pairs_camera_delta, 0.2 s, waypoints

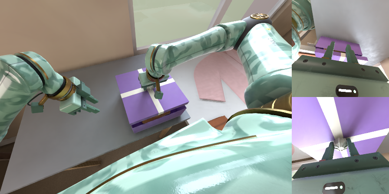R 18 -52 477, -12 27 96, -94 29 -20, 40. L -206 36 394, 25 43 87, -36 -79 49, 36. Base. Head -25 58. Camera 533, 0 -53 -85

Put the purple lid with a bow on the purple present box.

R: position x=+4 y=+13 z=-1 rotation rx=-0.1 ry=+0.0 rz=-0.1 grip=-3 | L: position x=+1 y=-1 z=+0 rotation rx=-0.3 ry=-0.7 rz=+0.4 | base forward=+0 left=+0 turn_left=+0.0 | head pan=+0.2 tilt=+0.0
